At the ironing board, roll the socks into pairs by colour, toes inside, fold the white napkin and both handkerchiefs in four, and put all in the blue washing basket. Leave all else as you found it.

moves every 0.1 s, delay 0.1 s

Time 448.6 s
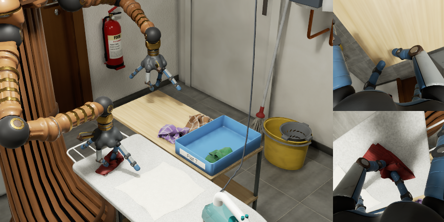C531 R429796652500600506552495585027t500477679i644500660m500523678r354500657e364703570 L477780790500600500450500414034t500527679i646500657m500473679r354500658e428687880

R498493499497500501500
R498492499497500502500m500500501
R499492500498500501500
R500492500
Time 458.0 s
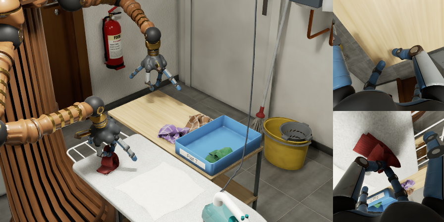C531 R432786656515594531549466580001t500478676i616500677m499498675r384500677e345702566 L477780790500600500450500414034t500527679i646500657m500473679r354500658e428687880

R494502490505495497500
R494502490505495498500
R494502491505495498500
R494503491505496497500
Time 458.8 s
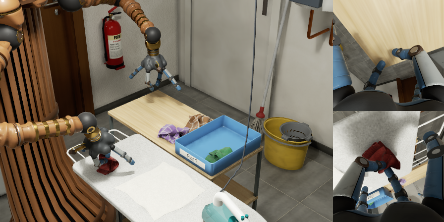C531 R427789649515587547534451580001t500478676i616500677m499498675r384500677e331697564 L476780790500600500450500414034t500527679i646500657m500473679r354500658e428688880

R495506492504496498500
R496507493504497498500
R496507494503498499500
R496507495502498499500
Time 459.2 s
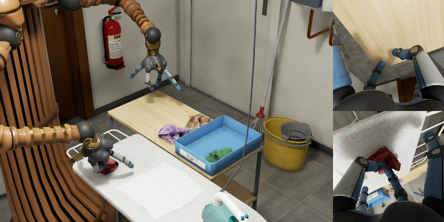C531 R426793646515584552529446579001t500478676i616500677m499498675r384500677e327698565 L476780790500600500450500414034t500527679i646500657m500473679r354500658e428688880

R496506495501498499500
R497504496
R498502499501499500500
R499501500
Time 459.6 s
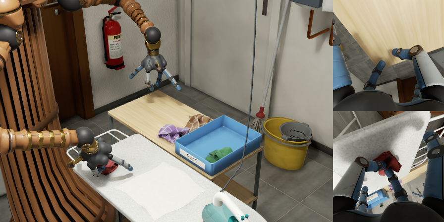C531 R425795644514583554527444578001t500478676i616500677m499498675r384500677e326699565 L476780790500600500450500414034t500527679i646500657m500473679r354500658e428688880

hold
hold
R498500499497501501500
R498500498494502502500t500513493i507500496m501485487r492500496
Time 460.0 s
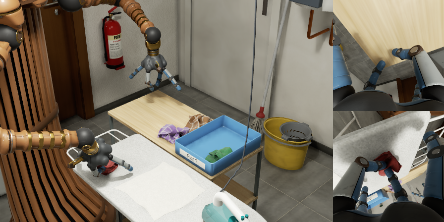C531 R424795644514584553527445579001t500478676i616500677m499498675r384500677e327699565 L476780790500600500450500414034t500527679i646500657m500473679r354500658e428688880

R498500499493502503500t500505499i519500489m501507498r481500489
R498500499493502503500t500499502i522500486m501525504r477500486e515490495
R498501498493502503500t500496504i517500489m501525504r481500487
R497500498493502503500i512500491m501523504r487500490
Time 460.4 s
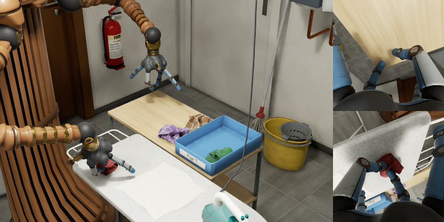C531 R424795643511589543532455583018t500478678i636500665m499516677r363500664e332695563 L477780790500600500450500414034t500527679i646500657m500473679r354500658e428688880

R497500499493502502500i508500494m501509502r491500493
R498500498493502502500t500499500i506500495m500502501
R498500499493502503500t500500499i504500497m500498500
R498500498493502503500m500498500
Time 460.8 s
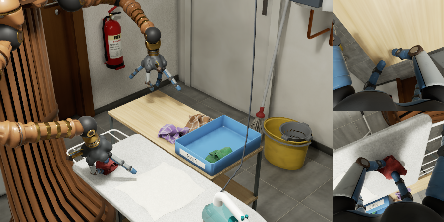C531 R423796642509594533537466586030t500476679i645500658m500525679r353500657e337693562 L476780790500600500450500414034t500527679i646500657m500473679r354500658e428688880

R498500498493502503500
R498500498493502503500
R498500498493502502500
R498501498493502502500
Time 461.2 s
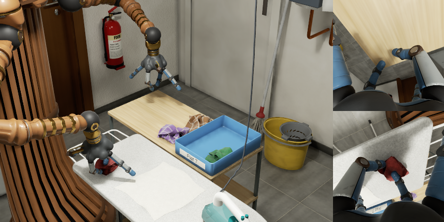C531 R423796640506597523541476588029t500476678i646500658m500524679r354500657e342693562 L477780790500600500450500414034t500527679i646500657m500473679r354500658e428688880

R497501498493502503500
R498500499493502503500
R498500499493502503500
R498501499493502503500
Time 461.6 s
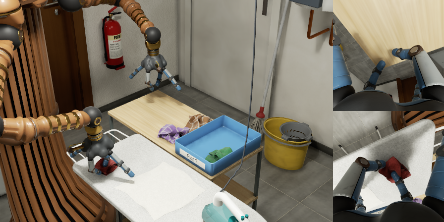C531 R422797639502599513545487589029t500476678i646500658m500524679r354500657e348693563 L476780790500600500450500414034t500527679i646500657m500473679r354500658e428688880

hold
R499500499498501500500
hold
R498500500
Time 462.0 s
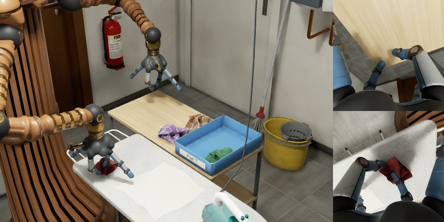C531 R422797639501600509546492588029t500476678i646500658m500524679r354500657e351693563 L476780790500600500450500414034t500527679i646500657m500473679r354500658e428688880

Rm500499499
R499499500
R499498500499500501500
R499496499498500501500
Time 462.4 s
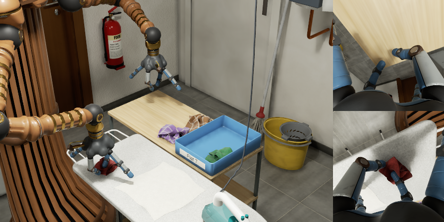C531 R422796639500600508547493588028t500476678i646500658m500523678r354500657e352693563 L476780790500600500450500414034t500527679i646500657m500473679r354500658e428688880

R499494499497499501500
R499493500497499502500m500500501
R499493501497500502500
R499492500497500501500
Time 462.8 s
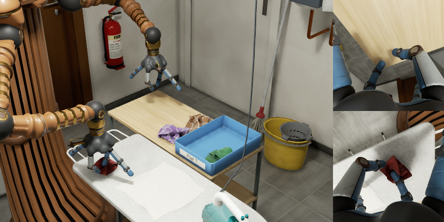C531 R421794639498600504546498589028t500476678i646500658m500523679r354500657e356691563 L476780790500600500450500414034t500527679i646500657m500473679r354500658e428688880

R499492500498500501500
R499492500
R499492501
R499492501m500501500
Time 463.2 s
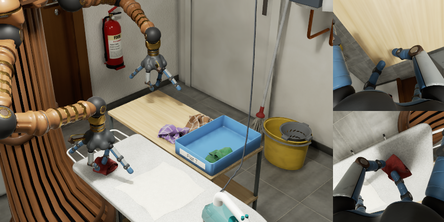C531 R421790639497600502546500589028t500476678i646500658m500523679r354500657e357689563 L476780790500600500450500414034t500527679i646500657m500473679r354500658e428688880

R500493501
R500493501
R500494501
R499496501
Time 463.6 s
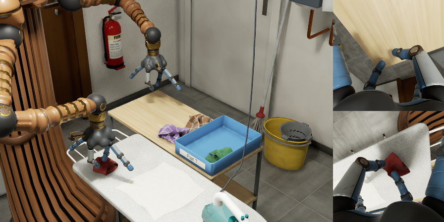C531 R422787639497600502546500589029t500476678i646500658m500524679r354500657e358688562 L477780790500600500450500414034t500527679i646500657m500473679r354500658e428688880

R499498501
hold
R499499500
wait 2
R499500501499500500500t500497501m500503500
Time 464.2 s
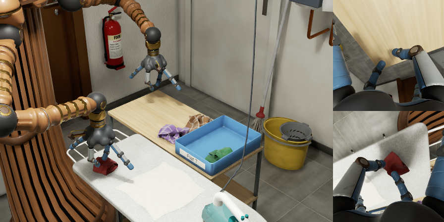C531 R422787639497600502546500589029t500476678i646500658m500524679r354500657e358688562 L476780790500600500450500414034t500527679i646500657m500473679r354500658e428688880

R500500503499501500500t500491501m500508500
R502499507t500486500m500514500
R504499509499502500500t500484500m500516500
R505500510499502501500
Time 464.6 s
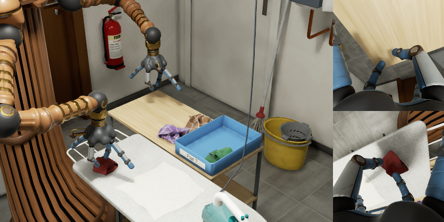C531 R423787642497600501548501588054t500463679i646500658m500536679r354500657e362689564 L476780790500600500450500414034t500527679i646500657m500473679r354500658e428688880

R505500511499503501500e518504506
R505499511499503500500t500499500
R505500510499502500500
R504501509498503501500
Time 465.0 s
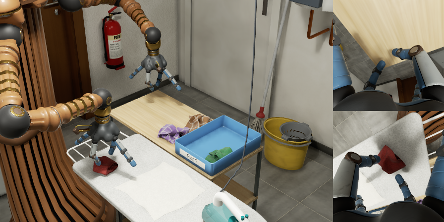C531 R426787647496600499551503586066t500457679i646500658m500542679r354500657e369691566 L477780790500600500450500414034t500527679i646500657m500473679r354500658e428687880

R503501508498504501500
R503502506498503501500
R502503504499502501500
R501503503499502500500
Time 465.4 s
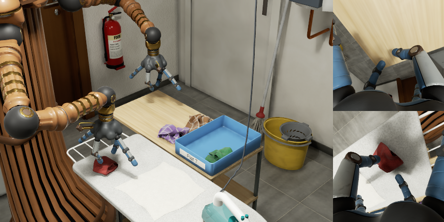C531 R428788649493600497555506583066t500457679i646500658m500542679r354500657e374694569 L477780790500600500450500414034t500527679i646500657m500473679r354500658e428687880

R500502502
hold
hold
hold
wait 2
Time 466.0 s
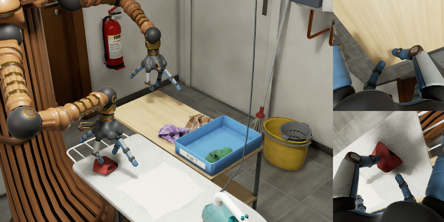C531 R428789650494600496556507583066t500457679i646500658m500542679r354500657e375695569 L477780790500600500450500414034t500527679i646500657m500473679r354500658e428687880

R499500499
hold
R498499499
R498499499
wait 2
R499501500
R499503500
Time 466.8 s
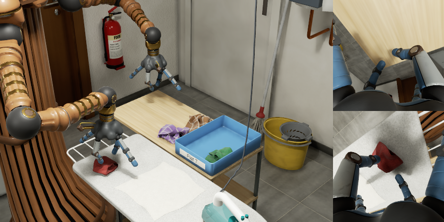C531 R428789650494600496556507583066t500457679i646500658m500542679r354500657e375695569 L477780790500600500450500414034t500527679i646500657m500473679r354500658e428687880

R499507500
R499509499
R499511499
R498512500
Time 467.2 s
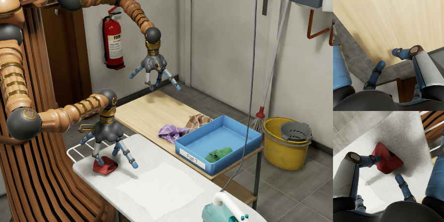C531 R428792650494600496556507583066t500457679i646500658m500542679r354500657e375697570 L477780790500600500450500414034t500527679i646500657m500473679r354500658e428687880

R498512500
R499512500500500500500
R499511500
R499510499
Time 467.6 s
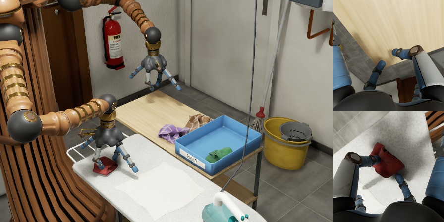C531 R428798650493600496556507583066t500457679i646500658m500542679r354500657e374700571 L477780790500600500450500414034t500527679i646500657m500473679r354500658e428687880

R499507499
R499504500
R499504500t500499500
hold
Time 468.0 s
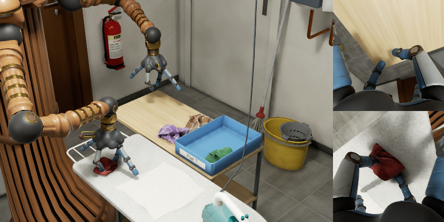C531 R428800650493600496556507582065t500458679i646500658m500542678r354500657e375700572 L476780790500600500450500414034t500527679i646500657m500473679r354500658e428687880

hold
Rm500502501
hold
Rt500501501m500499501
R498503498t500504501m500496501
R497503497
R497503496500500499500t500505500m500495500
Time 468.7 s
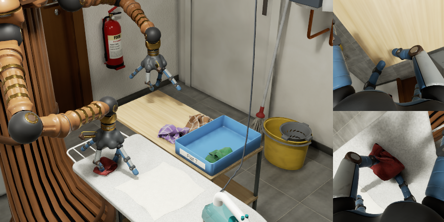C531 R428800650493600496556507582061t500459679i646500658m500540679r354500657e374700571 L476780790500600500450500414034t500527679i646500657m500473679r354500658e428688879

R497503497t500500499m500495500
R497503497500500499500t500499500m500495500
R497503497m500495500
R497503497500500499500t500497501m500495500
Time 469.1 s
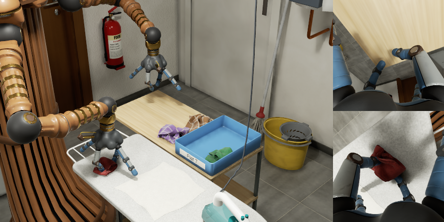C531 R427800649494600495556508582052t500463678i646500658m500534679r354500657e373700571 L477780790500600500450500414034t500527679i646500657m500473679r354500658e428688880

R496503496m500495500
R496502496500500499500m500496500
R496502496m500496501
R497502496500500499500m500496501
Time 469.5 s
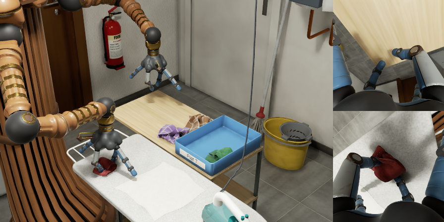C531 R426800648495600494556507582047t500463677i646500658m500529679r354500657e372700570 L477780790500600500450500414034t500527679i646500657m500473679r354500658e428688880

R497502496m500496500
R496502496500500499500m500495500
R496502496m500495500
R496502496499500499500m500495500
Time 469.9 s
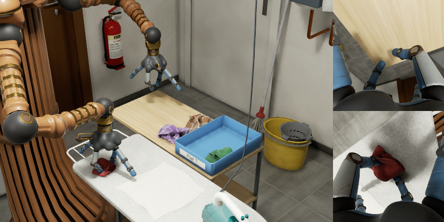C531 R426800647496600494556507582043t500462678i646500658m500524679r354500657e370699569 L477780790500600500450500414034t500527679i646500657m500473679r354500658e428687880

R496502496m500495500
R496502496m500495500
R497501496m500495500
R497501496m500496500
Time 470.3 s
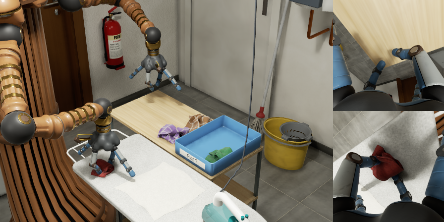C531 R425800646497600494556507582039t500460678i646500658m500518679r354500657e369699569 L477780790500600500450500414034t500527679i646500657m500473679r354500658e428687880

R497501496m500495500
R496501496m500495500
R496501496m500495500
R497501496m500495500
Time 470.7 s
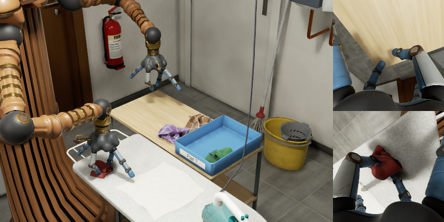C531 R424800644497600494556507582034t500460678i646500658m500514679r354500657e368698568 L477780790500600500450500414034t500527679i646500657m500473679r354500658e428687880

R497501497m500495500
Rm500495500
R498502498m500494501
Rm500493501
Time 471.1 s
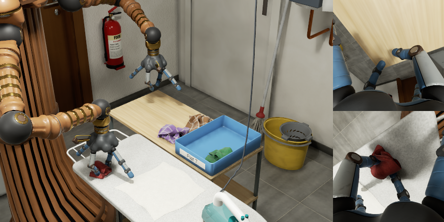C531 R424800644497600494556507582031t500459679i646500658m500509680r354500657e367698568 L477780790500600500450500414034t500527679i646500657m500473679r354500658e428687880

R498502498m500493500
Rt500510497i497500502m500487490r502500502
Rt500519492i493500506m500475479r506500505
Rt500525488i492500506m500467471r509500508
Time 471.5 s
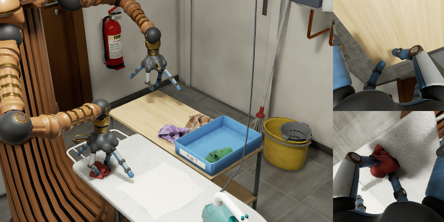C531 R424800644497600494556507582019t500462678i644500659m500501678r354500658e367698568 L477780790500600500450500414034t500527679i646500657m500473679r354500658e428688880

Rt500521490i492500506m500474479r508500507
Ri492500506m500476482r508500506
Ri492500505r508500506
Ri492500505r506500505
